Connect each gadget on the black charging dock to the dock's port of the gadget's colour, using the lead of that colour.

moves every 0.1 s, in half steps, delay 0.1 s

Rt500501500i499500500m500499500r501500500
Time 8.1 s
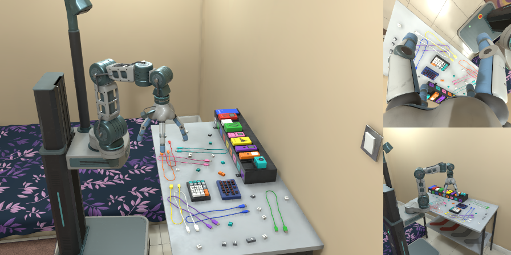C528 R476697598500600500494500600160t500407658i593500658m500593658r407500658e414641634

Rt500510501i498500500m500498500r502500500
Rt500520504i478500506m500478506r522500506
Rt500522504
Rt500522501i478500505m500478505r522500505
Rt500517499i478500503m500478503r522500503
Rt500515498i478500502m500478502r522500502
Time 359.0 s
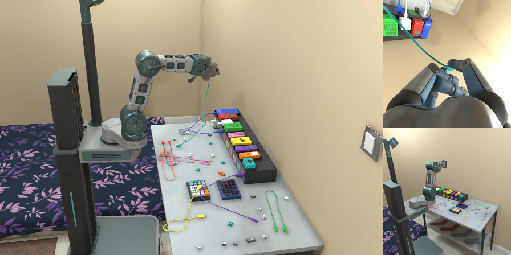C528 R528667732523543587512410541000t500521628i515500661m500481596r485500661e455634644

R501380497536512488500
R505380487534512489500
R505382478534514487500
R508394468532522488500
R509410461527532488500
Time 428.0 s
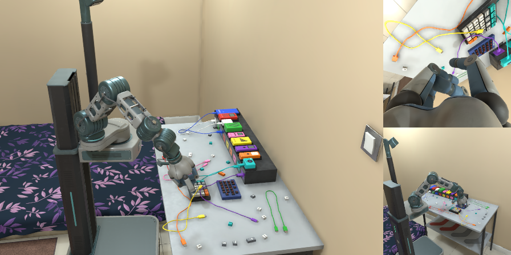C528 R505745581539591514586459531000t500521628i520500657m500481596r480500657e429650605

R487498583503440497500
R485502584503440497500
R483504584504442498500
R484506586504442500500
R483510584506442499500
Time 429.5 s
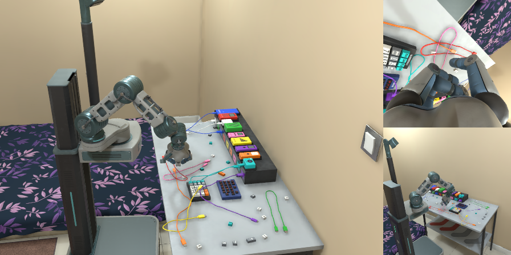C528 R488758649496586551494449586000t500521628i520500657m500481596r480500657e443654619

R481542559503484501500e527524525
R488540543e518524520
R494532525
R497518512502500499500
hold
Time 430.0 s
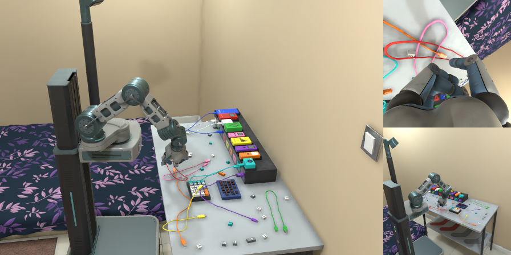C528 R484768661491585552486447584000t500521628i520500657m500481596r480500657e447659624

R500500500
hold
hold
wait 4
Ri496500500r505500500
hold
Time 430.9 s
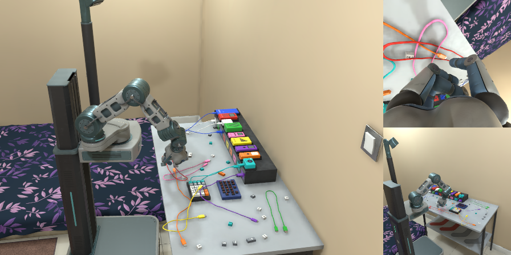C528 R484768661491585552486447583000t500521628i520500657m500481596r480500657e447659624

Ri496500500r504500500
hold
hold
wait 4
R501518506488500497500
R499532512476498495500
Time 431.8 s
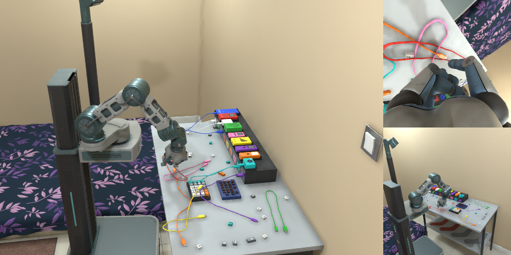C528 R485769661492586550485449585000t500521628i516500657m500481596r484500657e447658625

R498532514477498497500
R500526509483498497500
R501520502
R501516502
R500514500
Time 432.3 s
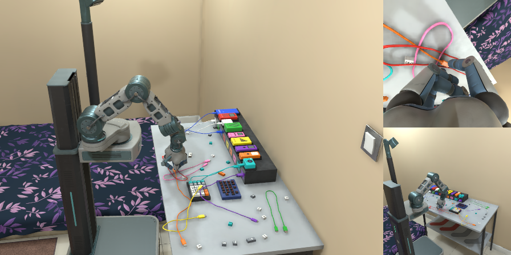C528 R484776663493592539483461590000t500521628i516500657m500481596r484500657e448658631

R500512500
R500506500
hold
hold
hold
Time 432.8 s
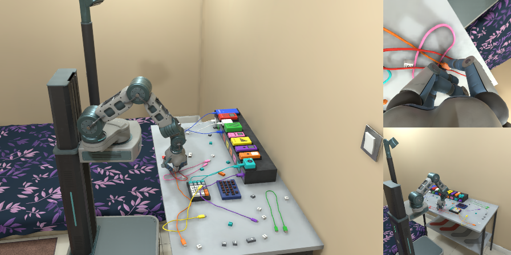C528 R484778663493592539483461590000t500521628i516500657m500481596r484500657e450659631

Ri494500500r506500500
hold
Ri494500500
Ri495500499r505500499
Ri493500499r507500499
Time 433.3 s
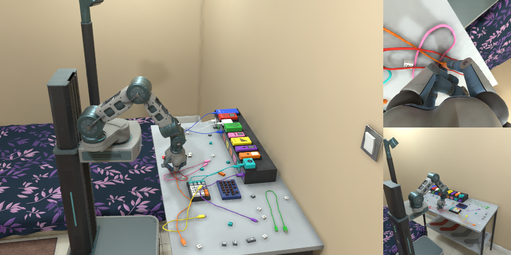C528 R484778663493592539483461590000t500521628i511500658m500481596r489500658e450659631

Ri492500498r508500498
Ri491500497r509500497
Ri492500496r509500496
Ri494500495r509500495
hold
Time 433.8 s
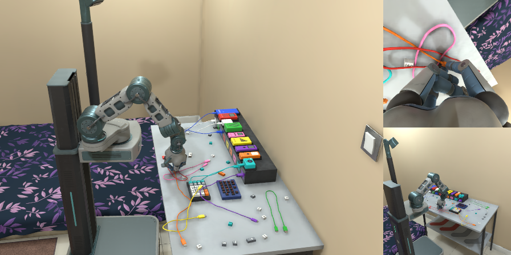C528 R485777663493592539483461590000t500521628i508500658m500481596r490500659e450659631

hold
Ri509500500r491500501
Rr491500500
hold
Ri505500501r494500501
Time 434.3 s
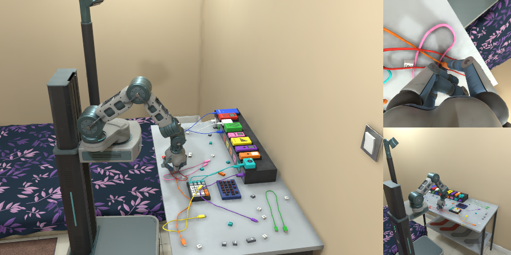C528 R484778663493592539483461590000t500521628i516500657m500481596r484500658e450659631

Ri500500501r499500500
Ri499500500r501500500
Ri498500500
hold
hold
R499498498508500503500
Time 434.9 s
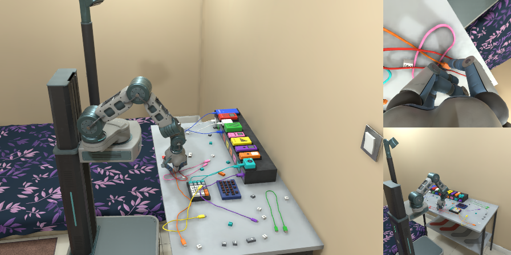C528 R484778663493592539483461590000t500521628i516500658m500481596r484500658e450659631

R500496496517500503500
R503494492521500504500
R501494493520500504500
R501498497512500501500
R499500498504500500500
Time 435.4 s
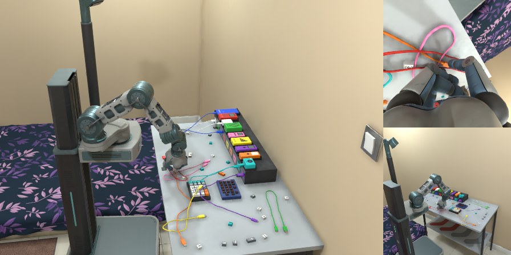C528 R485776662490585551484448584000t500521628i516500658m500481596r484500658e452663624

hold
R500500500
hold
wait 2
R500502500
hold
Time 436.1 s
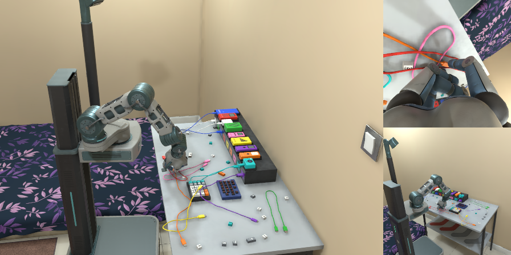C528 R485776662490585552484447583000t500521628i516500658m500481596r484500658e452664624

hold
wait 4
R502502499
R501504497
R501506497500498500500
R501506497
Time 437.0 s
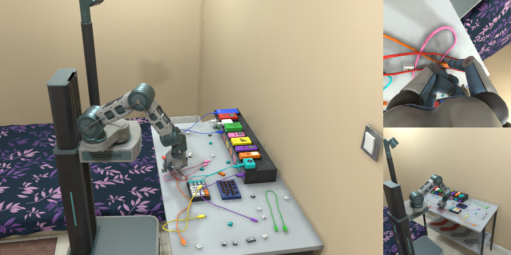C528 R485777662490585552484447583000t500521628i516500658m500481596r484500658e453664623

hold
R500502500
hold
hold
hold
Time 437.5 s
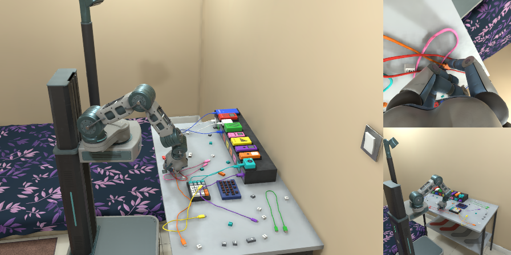C528 R485778662490585552483447583000t500521628i516500658m500481596r484500658e453665623

Ri481500490r519500490
hold
Ri482500489r518500489
Ri482500488r517500488
Rr517500488
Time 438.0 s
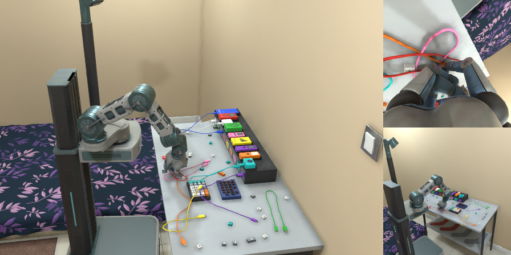C528 R485778662490585552483447583000t500521628i507500653m500481596r494500653e453665623

Rr517500488
hold
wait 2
R496504500
R493504499
R490504498
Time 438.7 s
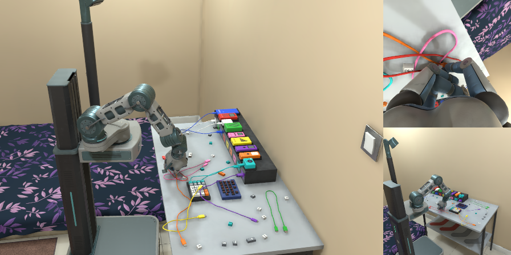C528 R485778662490585552483447583000t500521628i506500653m500481596r494500653e453664623

R490504498
R493504499i485500490
hold
hold
Ri496500499r503500499
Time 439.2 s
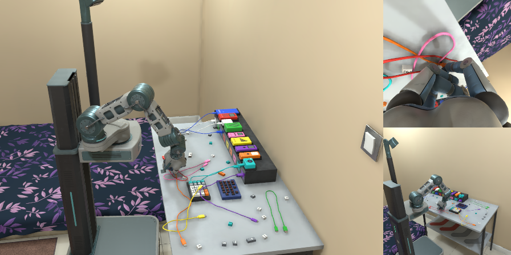C528 R483777661490585552483447583000t500521628i507500653m500481596r494500653e452664623

Ri503500503r496500503
Ri505500504r494500504
Ri505500503r490500506
Rr486500507
Rr483500508
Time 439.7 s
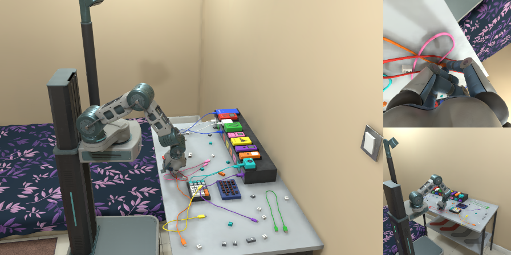C528 R483777661490585552483447583000t500521628i512500657m500481596r492500654e452664623

Rr481500507
Rr484500506
Rr501500500
Rr506500498
Rr506500498
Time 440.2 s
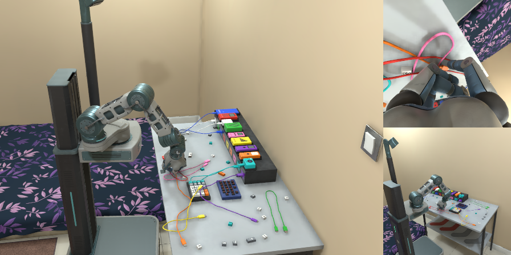C528 R483778661490585552483447583000t500521628i513500658m500481596r478500661e452664623

hold
hold
R501502502r502500500
Rr502500499e495506502
R499502503r502500499
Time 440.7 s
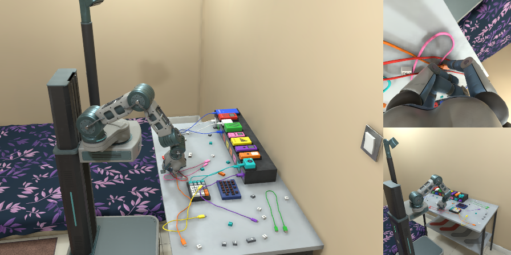C528 R483778661490585552483447583000t500521628i513500658m500481596r484500659e452665623

hold
Rr502500500
Rr502500500
Ri495500500r504500500
R500502500r510500499
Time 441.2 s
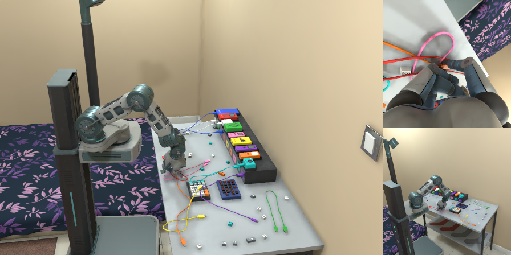C528 R483778662490585552483447583000t500521628i513500658m500481596r485500659e451665624

Ri494500499r509500499
Ri492500498r510500498
Ri490500496r513500494
Ri489500495r514500492
Ri489500493r511500493
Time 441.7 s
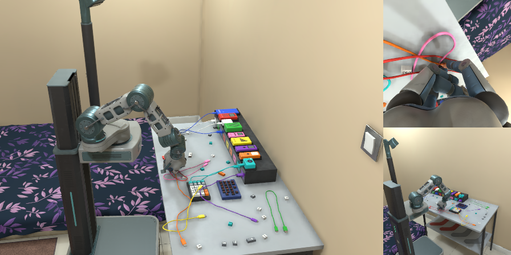C528 R483778662490585552483447583000t500521628i510500659m500481596r489500660e451665624

Ri491500494r509500494
Ri493500495r507500495
Ri494500495r508500495
Ri495500496r509500494
hold
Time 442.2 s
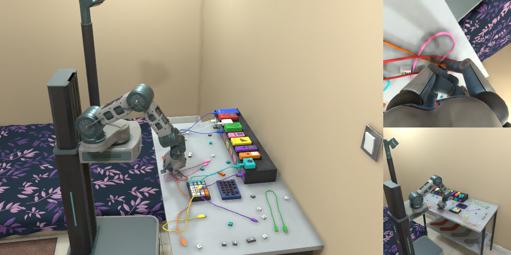C528 R483778662490585552483447583000t500521628i509500656m500481596r489500658e452665624

hold
R499498498
R499494498
R500496500
Ri501500503r498500503
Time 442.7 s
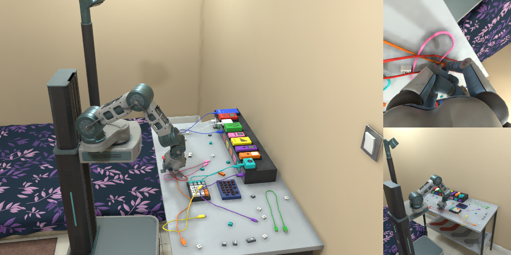C528 R483777662490585552483447583000t500521628i507500655m500481596r493500655e451664624

Ri500500502r497500503
Ri499500502r497500503
Ri501500502r496500503
Ri510500501r490500501
Ri509500500
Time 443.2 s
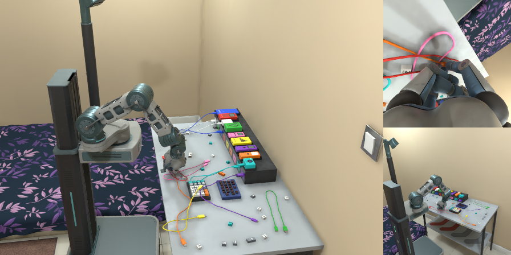C528 R483777662490585552483447583000t500521628i509500658m500481596r488500659e451664624

Ri509500500r491500500
Ri504500499r499500498
Ri500500499r502500499
hold
hold
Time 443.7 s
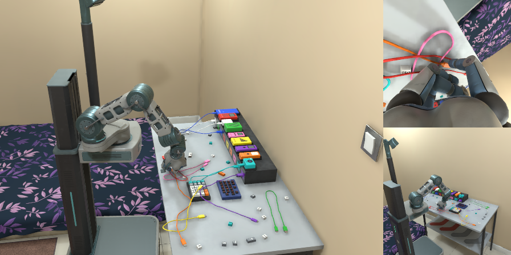C528 R483777662490585552483447583000t500521628i517500657m500481596r483500658e451664624

Ri499500500
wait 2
R503496497
R507494490
R509494487
R509496487
R506498489
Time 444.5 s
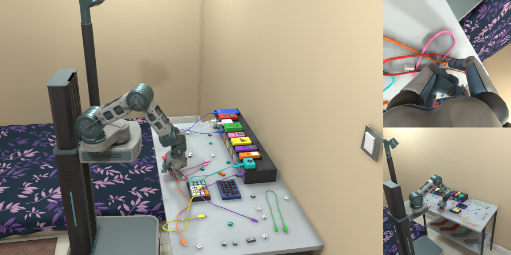C528 R485776660490585552483447583000t500521628i516500657m500481596r484500658e451664622

R503500488
hold
hold
hold
hold
hold
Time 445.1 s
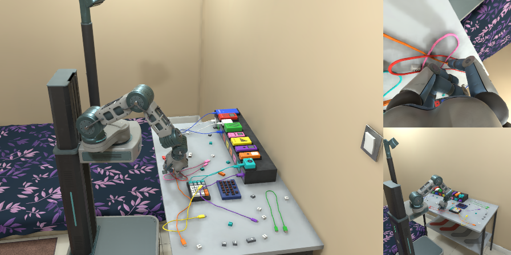C528 R485776658490585552483447583000t500521628i516500657m500481596r484500658e452664621

hold
R498504501500494500500
R495508502500488500500
R496510502500490500500
R498508501
R500506500
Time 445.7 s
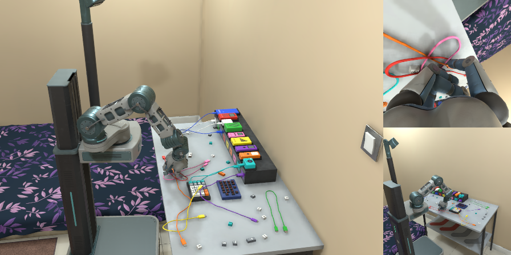C528 R485778658487585551479447582000t500521628i516500657m500481596r484500658e453666622

hold
hold
Ri493500500r507500500
hold
Ri494500500
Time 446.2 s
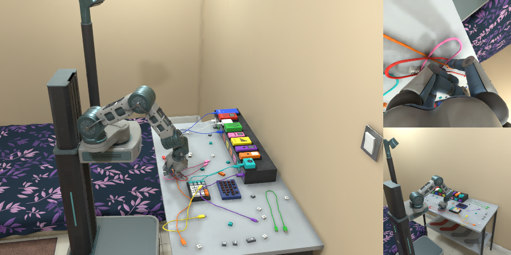C528 R484778658486585551479447582000t500521628i514500658m500481596r487500658e453666621

hold
hold
hold
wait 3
R501502508
R501502513
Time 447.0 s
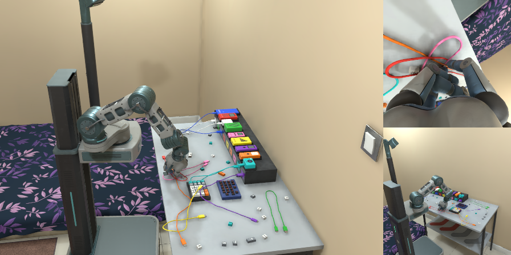C528 R484778658486585551479447582000t500521628i513500659m500481596r490500658e453666622

R499502518
R496502521
R496502521
R498502521i499500500r501500499
R498502521
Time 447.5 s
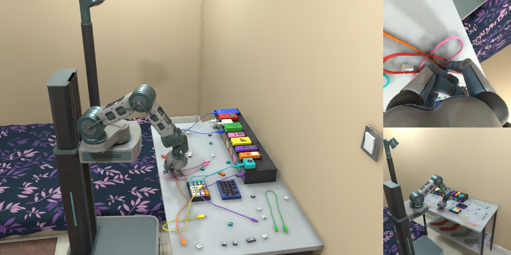C528 R484778662487585551479447582000t500521628i510500657m500481596r490500658e454665624

R497502519r501500498
R497502512r502500498
Ri501500501
Ri502500502r502500499
Ri504500502r502500500
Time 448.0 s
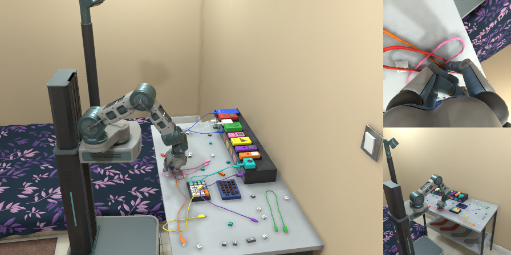C528 R483778665487585551478447582000t500521628i508500657m500481596r491500656e454665626

Ri509500500r492500500
hold
Rr492500500
Ri508500501r493500500
R500500500i505500501r497500500
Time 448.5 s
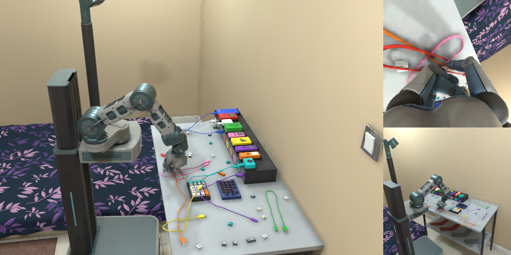C528 R483778665487585551478447582000t500521628i514500656m500481596r483500657e454665626

Rr499500501
Rr501500501
hold
hold
hold
R499494507500504500500
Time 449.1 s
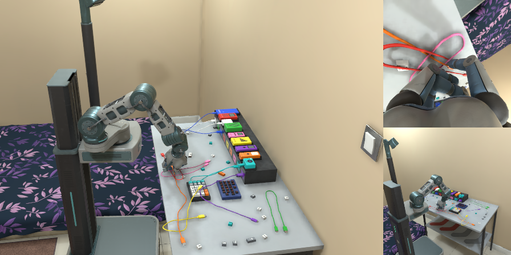C528 R483778665487585551478447582000t500521628i516500656m500481596r482500658e454665626

R498488514500506500500
R497486517500506500500i501500501
R498488514500506500500i500500501
R500492509500504500500
hold
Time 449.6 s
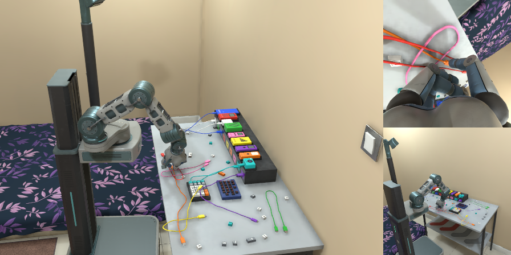C528 R483775669489585552483447583000t500521628i518500657m500481596r482500658e452662628

hold
hold
hold
hold
hold
Ri498500500r502500500
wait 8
R497500512500498500500
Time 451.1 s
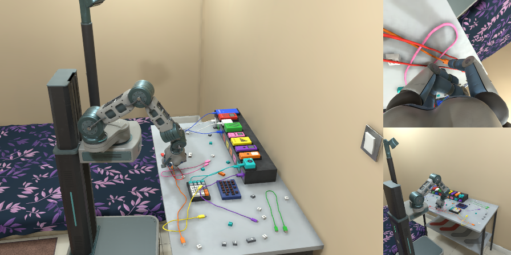C528 R483775669489585552483447583000t500521628i516500658m500481596r484500658e452662628

R494500525500494500500
R493502529500492500500e502504519
R495506524500494500500
R496510515
R499514507
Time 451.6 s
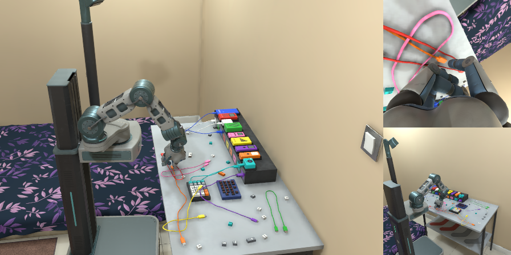C528 R481777675487585551479447582000t500521628i516500658m500481596r484500658e453663631

R497512499
R496510495
R494506492
R493504485
R497504479
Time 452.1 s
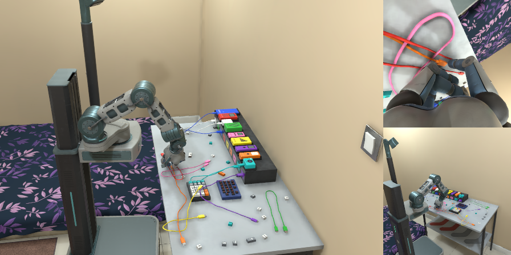C528 R481778674487585552478447582000t500521628i516500658m500481596r483500658e454664631

R501504478500500500500
R504502480501500493500
R503500483502500486500
R501498488501500487500
hold
